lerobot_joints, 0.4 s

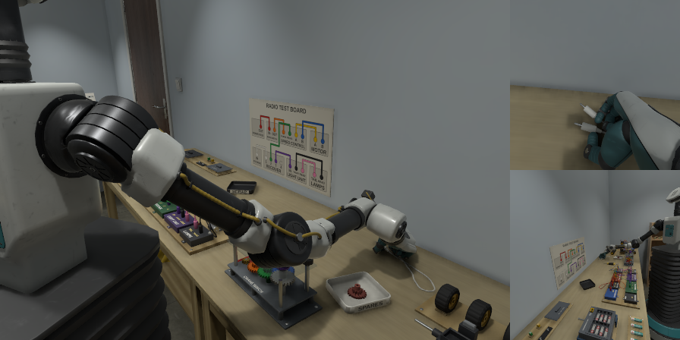R joints 35 34 49 38 -41 31, 602 -545 1, 37 35 -86, 69 -72 0, 8, tips 18 30 107, 18 63 107, 6 44 74, -10 40 66, -21 39 60. Torso joints 341. Base. Camera -334 -564 533, 87 39 -31, 40 -91 -3
{"j1.pos": 34.8, "j2.pos": 33.7, "j3.pos": 49.4, "j4.pos": 37.7, "j5.pos": -41.1, "j6.pos": 30.9, "grip.pos": 8, "thumb_x.pos": 17.6, "thumb_y.pos": 30.1, "thumb_z.pos": 106.5, "index_x.pos": 18.0, "index_y.pos": 62.5, "index_z.pos": 107.1, "middle_x.pos": 6.0, "middle_y.pos": 43.7, "middle_z.pos": 74.2, "ring_x.pos": -9.8, "ring_y.pos": 40.2, "ring_z.pos": 65.8, "little_x.pos": -21.4, "little_y.pos": 38.8, "little_z.pos": 59.6, "t1.pos": 340.6, "forward.pos": 0.0, "left.pos": 0.0, "turn_left.pos": 0.0}

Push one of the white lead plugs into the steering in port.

{"j1.pos": 35.6, "j2.pos": 32.9, "j3.pos": 48.4, "j4.pos": 36.9, "j5.pos": -40.8, "j6.pos": 30.9, "grip.pos": 9, "thumb_x.pos": 17.6, "thumb_y.pos": 30.0, "thumb_z.pos": 106.5, "index_x.pos": 17.1, "index_y.pos": 64.5, "index_z.pos": 108.1, "middle_x.pos": 5.9, "middle_y.pos": 43.7, "middle_z.pos": 74.2, "ring_x.pos": -9.9, "ring_y.pos": 40.1, "ring_z.pos": 65.6, "little_x.pos": -21.2, "little_y.pos": 38.8, "little_z.pos": 59.7, "t1.pos": 340.5, "forward.pos": 0.0, "left.pos": 0.0, "turn_left.pos": 0.0}
